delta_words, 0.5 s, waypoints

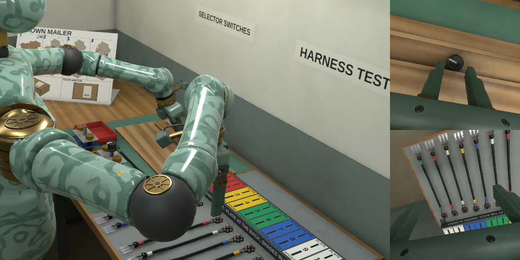R 46 530 853, 0 100 0, -48 0 87, 110. L -10 703 1541, 36 91 19, 48 -1 -88, 32. Base. Camera 764, 3 41 91, 100 -6 0

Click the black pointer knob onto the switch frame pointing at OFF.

R right 0 L right 9 down 22 away 1 cw 1 open 8 B500500500
